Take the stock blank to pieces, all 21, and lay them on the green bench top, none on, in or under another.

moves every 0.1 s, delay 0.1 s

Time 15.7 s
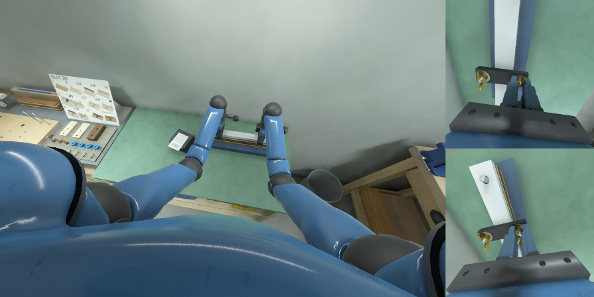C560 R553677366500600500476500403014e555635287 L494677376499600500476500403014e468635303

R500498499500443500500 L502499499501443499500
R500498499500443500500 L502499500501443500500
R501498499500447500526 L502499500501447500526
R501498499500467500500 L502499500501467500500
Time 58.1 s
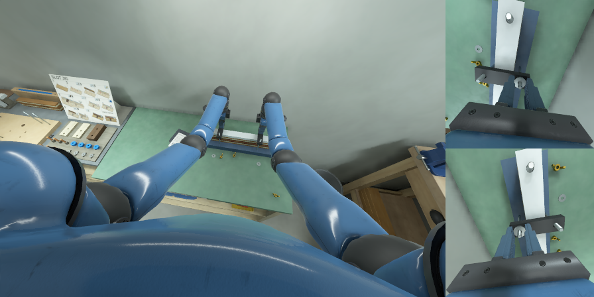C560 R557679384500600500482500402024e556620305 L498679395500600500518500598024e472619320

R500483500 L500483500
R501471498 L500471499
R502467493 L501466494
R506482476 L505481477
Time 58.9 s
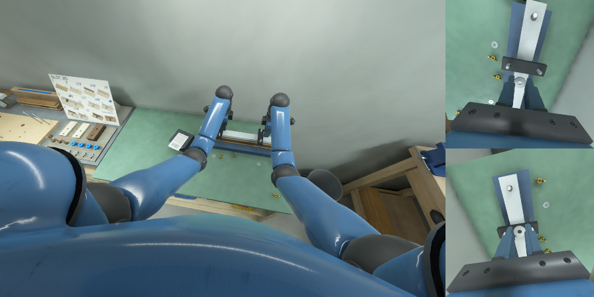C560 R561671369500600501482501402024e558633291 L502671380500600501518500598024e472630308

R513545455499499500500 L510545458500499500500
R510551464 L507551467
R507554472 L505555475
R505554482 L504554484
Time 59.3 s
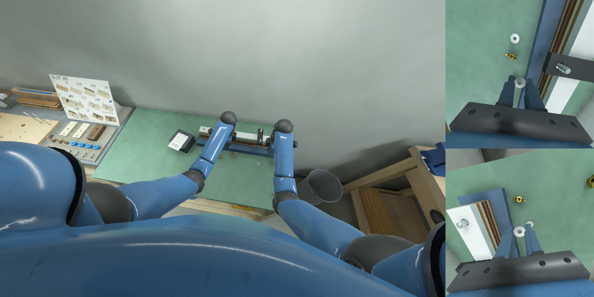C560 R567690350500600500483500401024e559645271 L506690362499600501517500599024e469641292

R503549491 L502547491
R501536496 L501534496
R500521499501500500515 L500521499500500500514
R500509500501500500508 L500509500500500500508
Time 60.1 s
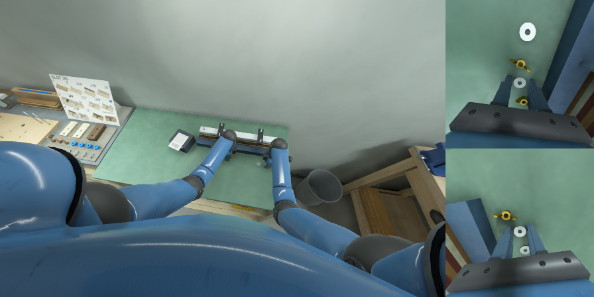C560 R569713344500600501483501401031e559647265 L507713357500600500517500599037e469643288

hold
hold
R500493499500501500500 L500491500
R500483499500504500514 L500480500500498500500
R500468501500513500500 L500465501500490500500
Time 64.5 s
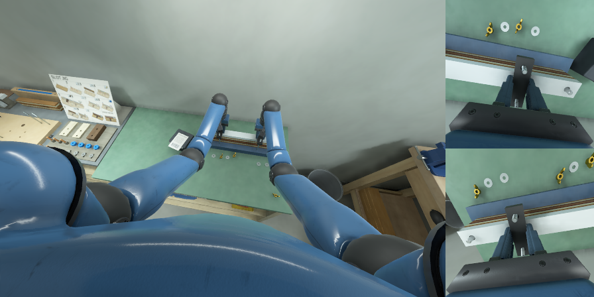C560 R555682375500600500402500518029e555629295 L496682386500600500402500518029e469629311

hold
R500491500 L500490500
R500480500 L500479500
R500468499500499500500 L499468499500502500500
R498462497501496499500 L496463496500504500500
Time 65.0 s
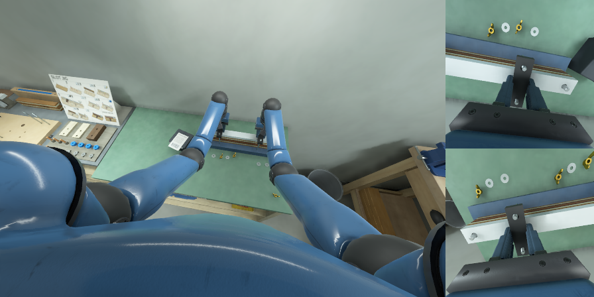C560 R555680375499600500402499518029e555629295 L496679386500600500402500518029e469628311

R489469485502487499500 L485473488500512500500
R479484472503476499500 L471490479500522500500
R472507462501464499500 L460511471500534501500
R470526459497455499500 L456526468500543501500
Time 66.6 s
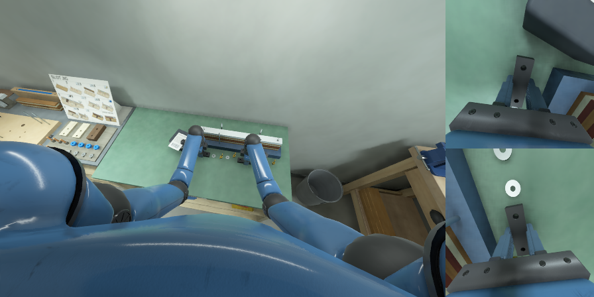C560 R536712349500600500484500401031e549644271 L465712363500600500517500599035e453647284

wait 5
R500499500
hold
R500499500
hold
hold
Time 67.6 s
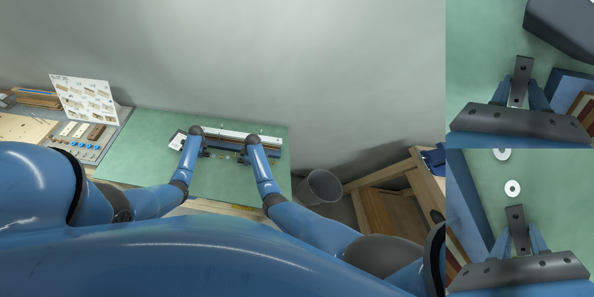C560 R536712349500600500483500401038e549644271 L465712363500600500517500599038e453647284

R500493499 L500493500
R501484499501501500500 L500486500501498500500
R506477500506508499500 L500479501507491498500
R513471500513517499486 L501475502514482496486
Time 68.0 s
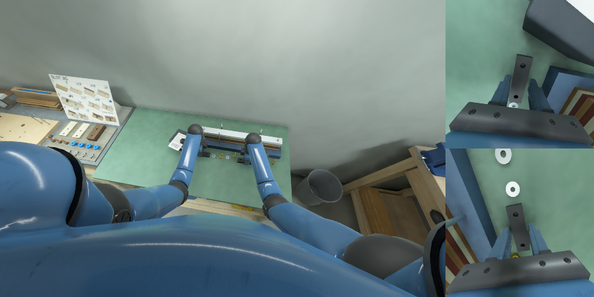C560 R537708349500600502481502402038e549645270 L465708363500600502514498599038e453647283

R522467499521527500500 L501471503520473492500
R531466499527534503500 L501468504524467488500
R535468501531536507500 L501467505526465484500
R536470502532536510500 L502468507526466480500
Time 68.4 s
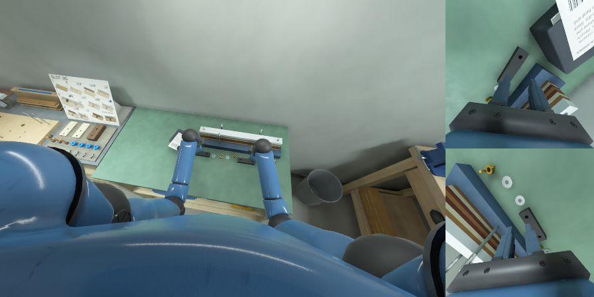C560 R548693350505594534442531424024e553650254 L465695365506594535470468590032e451651269

R537472504533534514500 L503469510525468476500
R538474506534532518500 L503470513525470472500
R540475509535529522500 L503472518525472469500
R540477513535525523500 L504475522523476467500
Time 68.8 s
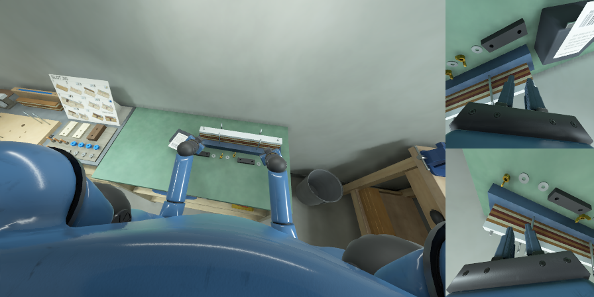C560 R564681352512569571408535482024e555652233 L467682370512569571421463549024e448652251

R536484518531519522500 L505484525521481469500
R529492522525513519500 L505493526518486473500
R519498521517509513500 L504499521513491480500
R509502515510505507500 L502502514507495488500
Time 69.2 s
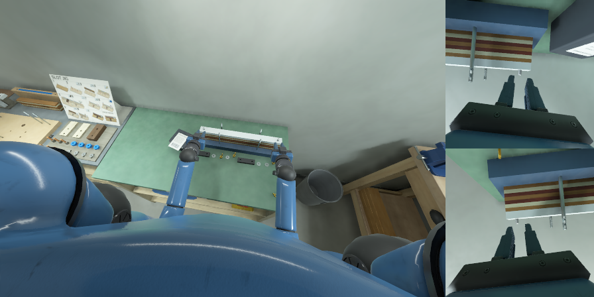C560 R578675360516539591401505516024e554652228 L469675380514539591402493519024e448652248

R503502508505502503500 L501501506503498494500
L500499501
hold
hold
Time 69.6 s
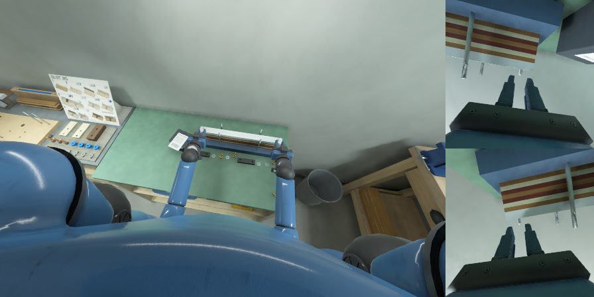C560 R579676363517534592402500519024e554652230 L469676383515534593401501515024e448652249

hold
hold
L500501501
R500500501 L500502501
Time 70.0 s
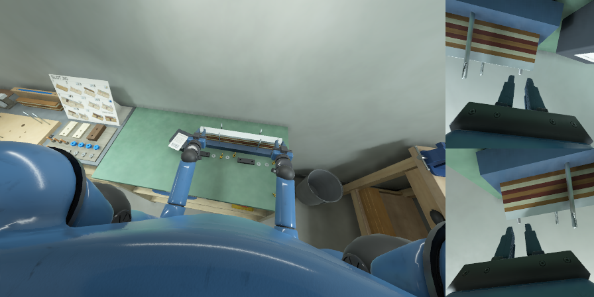C560 R579676363518534592402500519024e554652230 L469676383515534593401500515024e448652249

hold
hold
hold
R502503509 L502502509
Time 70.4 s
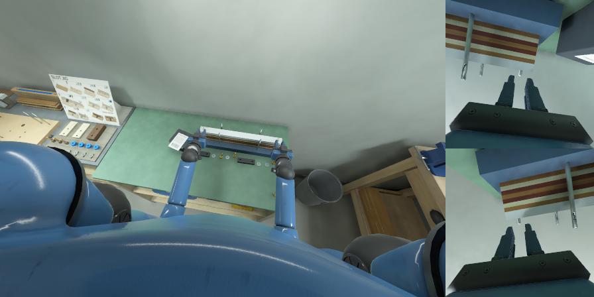C560 R579676363518534592402500519024e554652230 L469676383515534593401500515024e448652250

R504505518 L503504518
R505506522 L504506522
R504507520499500500500 L503507520
R502504512 L502504511
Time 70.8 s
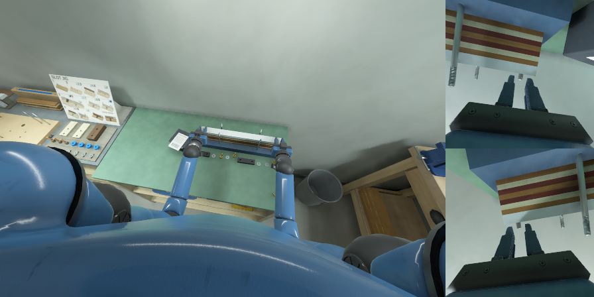C560 R581679370518534592402500519024e555652236 L470679390515534593401500515024e449652256

hold
L500498499
R500498498500500500476 L500498498501500501476
hold
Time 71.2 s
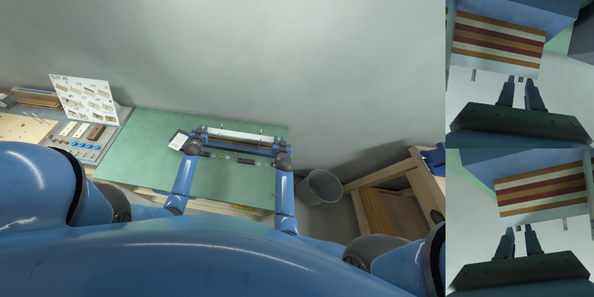C560 R581679372518534592402500519024e556652240 L471679392515534593401500515024e450652259

L500501500500500500500
hold
L500500501
hold
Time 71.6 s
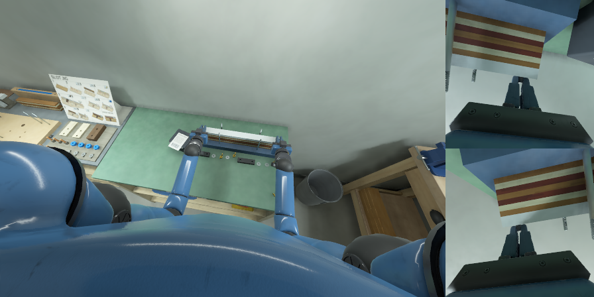C560 R581679372518535592402500519008e556652240 L470679392514534593401500515009e450652259

hold
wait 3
L500499499
hold
hold
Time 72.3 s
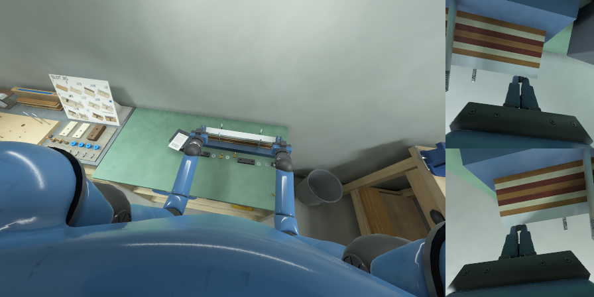C560 R581679372518535592402500519008e556652240 L471679392514534593401500515009e450652259

hold
R500495500 L500492500
R500488500 L500481500
R500475500 L500466500
R500464500 L500452500
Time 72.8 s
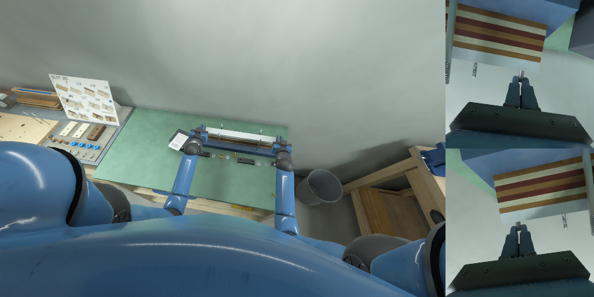C560 R581677372518535592402500519008e556652239 L470675392514534593401500515009e450652258

R500456500 L500443500
R500452500 L500442500
R500454500 L499447500
R501460500 L496457501499501501500
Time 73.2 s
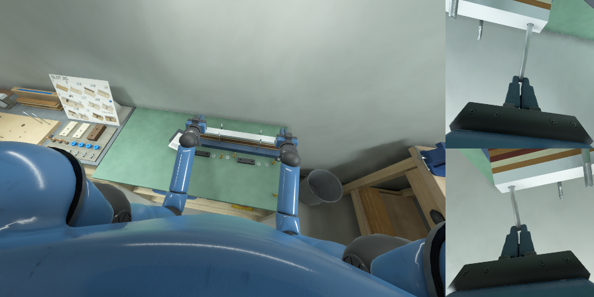C560 R581658372518535592402500519008e556652241 L471652392514534593401500515009e450652261

R501470497496500501500 L482484502496502507500
R500481491492500502500 L466510502493503514500
R499501484488500502500 L455527502488505521500
R498520477484500503500 L449534502485507526500
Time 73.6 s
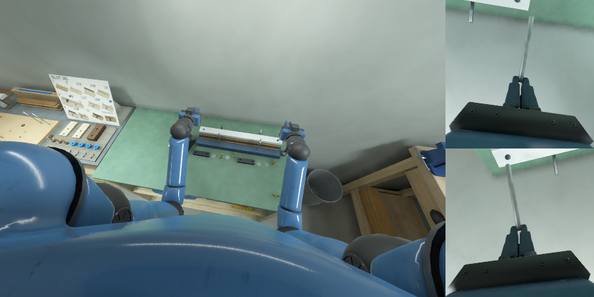C560 R581645370517541590402500519008e557652245 L462644392513541590402490519009e449651266

R499535473477500504500 L448537501482511529500
R499544471472499505500 L449538501479514531500
R499549471468499506500 L450539501477517531500
R499551472465500506500 L450540500476519530500
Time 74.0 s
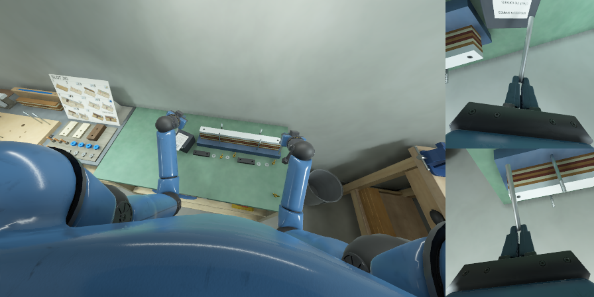C560 R581659359513568572402500518008e558652246 L440660393503567574419458541009e446649276

R499551472464500506500 L450541499475522529500
R498550472464499506500 L451541498473524527500
R498549473465499506500 L452541498473526524500
R499547475467500506500 L454541498474526521500
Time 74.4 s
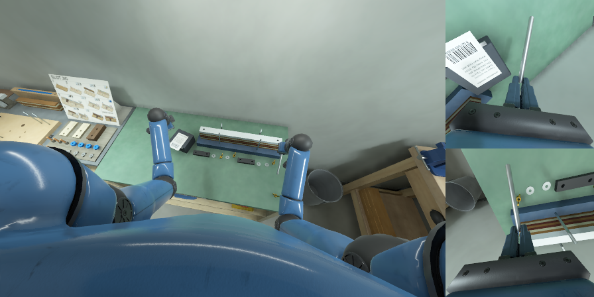C560 R580681346505596528401500517008e560650256 L418678392489589545460455580009e441644290

R499542480473500505500 L461539498477523516500
R499537484478500504500 L467538499480520512500
R499531488483500503500 L474535499483517510500
R499524493488500502500 L482531499487513507500
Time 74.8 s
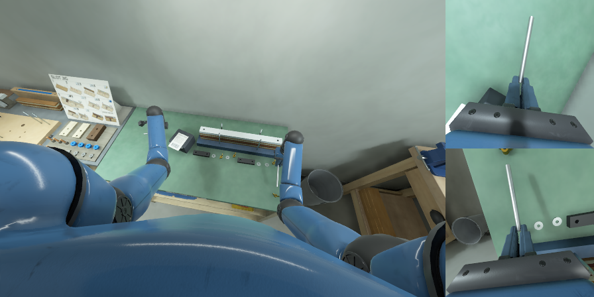C560 R580700337497599485401500517008e563646268 L400696392478596517501483599009e434634305

R499520496492500501500 L488529500490510505500
R500516497496500501500 L494523500494506503500
R500512499499500500514 L499516500499502501514
R500506500501500500507 L501509499501500500507
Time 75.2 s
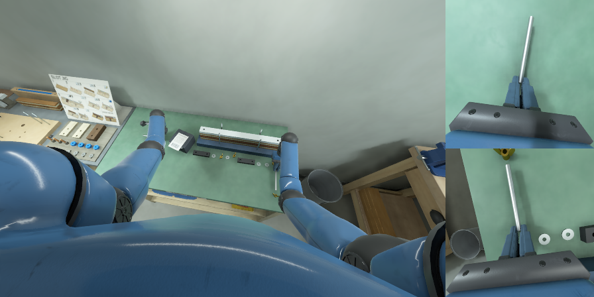C560 R579710334495596471401500517008e564643274 L394709391472596504517500599009e431623317

R500502500501500500500
hold
hold
hold
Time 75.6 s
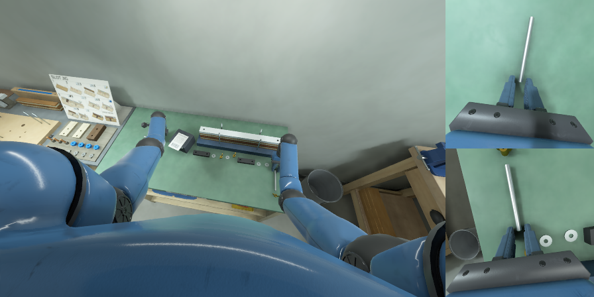C560 R579712335495596472401500517022e564643275 L394711391472596505517500599017e430622318

hold
hold
hold
R500497499 L501491500
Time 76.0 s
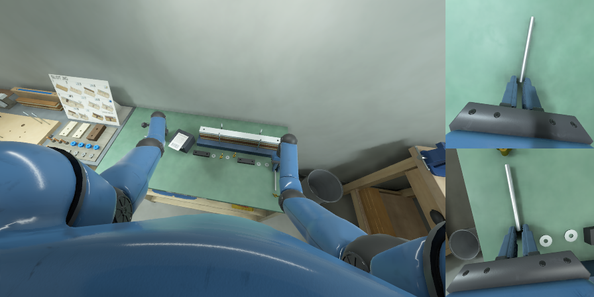C560 R579712335495596472401500517015e564643274 L394712391472596505517500599016e430622318

R500495500 L502480500500500500538
R501492500500499500500 L510468499500500499500
R501489500501497501538 L519459498499500498500
R502487500502493502500 L531458497499500498500
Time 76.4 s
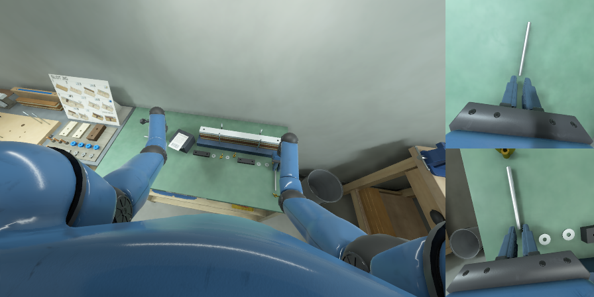C560 R580709335495596472401500515015e564643274 L397701391473596505517499599016e433627313

R505485501503489503500 L544460496499500497500
R508484501503484504500 L554465495499500497500
R511483502504479505500 L559470495499500496500
R513483503505476505500 L561476494499500496500
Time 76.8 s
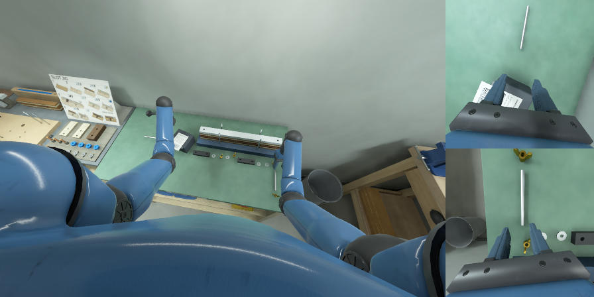C560 R582702335496597476400494495048e565643273 L417684390477597505517499599054e440633308

R514485503506475505500 L562479495499500496500
R515486503506474504500 L564483494498500495500
R515486503506474503500 L564485494498500495500
R515487504505474503500 L565487495499500495500
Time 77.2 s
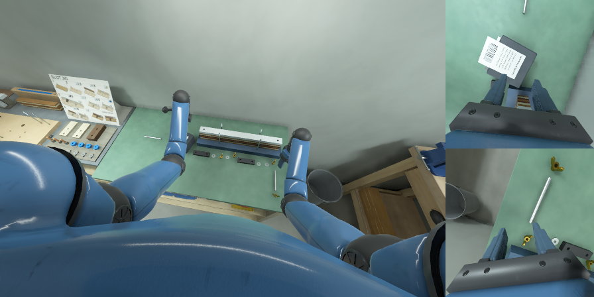C560 R589696337497599483411490457053e566644271 L445675387483599503517500598054e450634307

R515489504505474503500 L565489495499500495500
R516489504505473503500 L565491494499500495500
R517488503505473502500 L566492494499500496500
R517488503505474501500 L566494494499500496500
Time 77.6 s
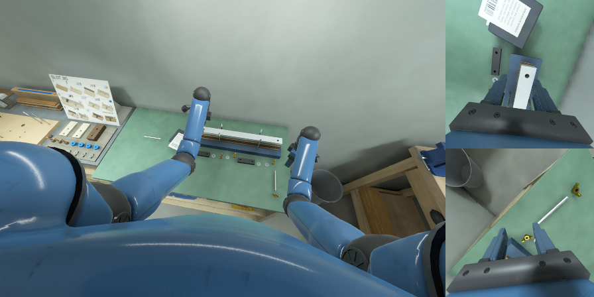C560 R594691338498599489432490427053e568644270 L470671385489599503517499599054e460633308

R517489504505475501500 L565497494499500495500
R517490504505478500500 L565500495499500495500
R516491503504481500500 L565502495499500496500
R513492502503485500500 L562507495499500496500
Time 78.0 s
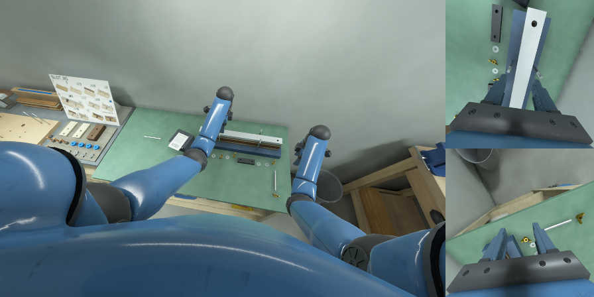C560 R603686340499600497467497406053e571643271 L503670383495600501517500599054e472628310

R510493502502489500500 L558512495500500497500
R508495501501493500500 L542515496500500498500
R505497501501496500500 L523516498500500498500
L509512500
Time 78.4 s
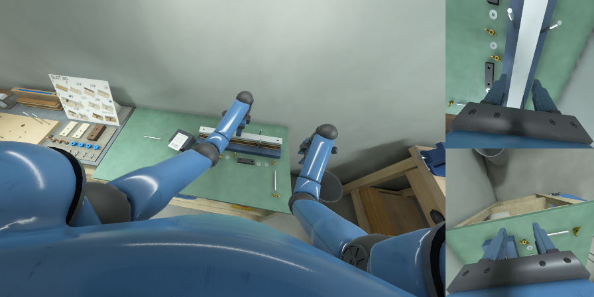C560 R607684341499600499482499402053e573643271 L524676381499600500517501599054e483621312

R500499500500499499500
hold
hold
hold
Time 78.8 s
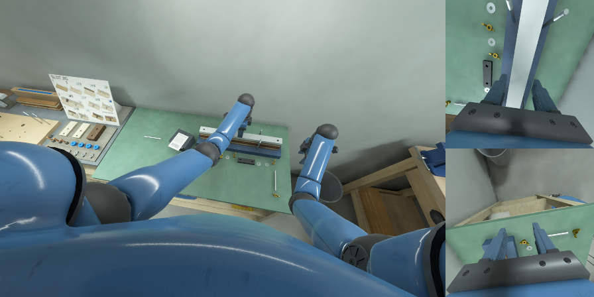C560 R608683341500600500484500401053e573643271 L526678381500600500517500599054e485620312

hold
hold
R499499499
hold
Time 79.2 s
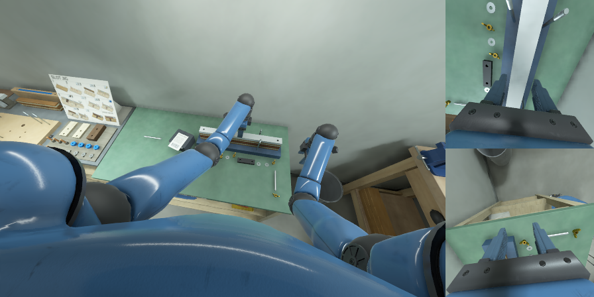C560 R608683341500600500483500401053e573643271 L526678381500600500517500599054e484620312

hold
hold
L501507499500501500500
L503515498
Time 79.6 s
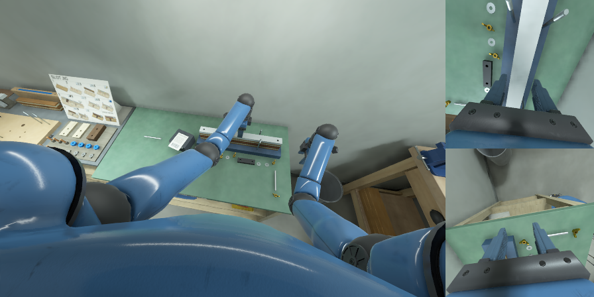C560 R608683341500600500483500401053e573643271 L526678381500600500517500599054e485620312

L502518498
L501516500
L500510500
hold
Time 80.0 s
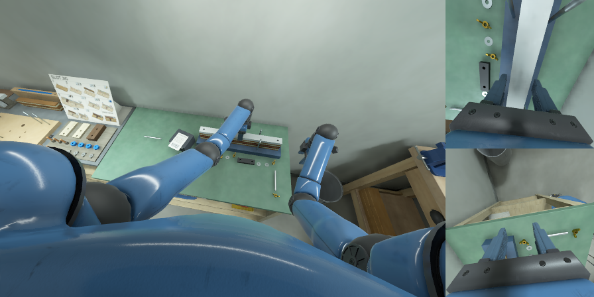C560 R608683341500600500483500401053e573643271 L526686380500600500518500598054e485620312

hold
L500499500500500500460
L500499500500500500460
L500499500500500500460
hold
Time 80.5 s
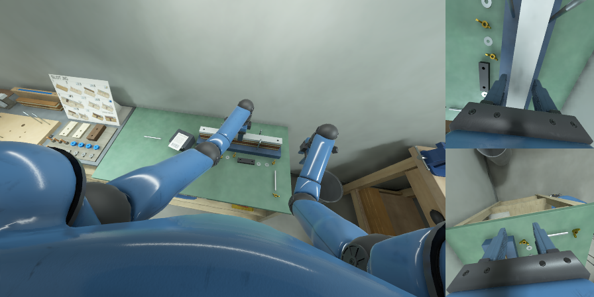C560 R608683341500600500483500401053e573643271 L526686380500600500518500598054e485620312

L499500500500500500460
L499500500500500500490
L499500500500500500490
L500500500500500500490
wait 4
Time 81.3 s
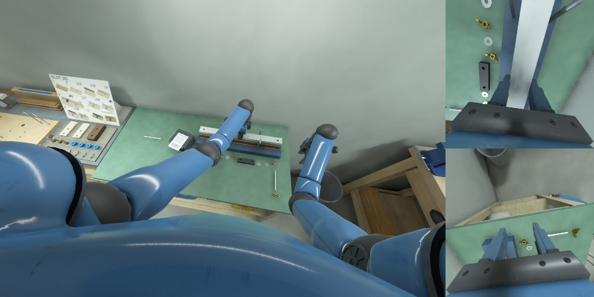C560 R608683341500600500483500401053e573643271 L526686380500600500518500598040e485620312

R498499501 L500491500
R495497503 L500480500
R489495505 L500464500
R483493507 L497453498
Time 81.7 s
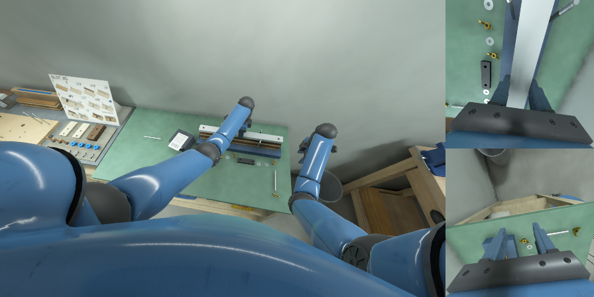C560 R606682342500600500483500401053e573643271 L526680380500600500518500598040e485620312

R478491509 L488457494
R473489511 L475470488501500499500
R470489513 L460485482503500499500
R469490514 L448495478505500499500
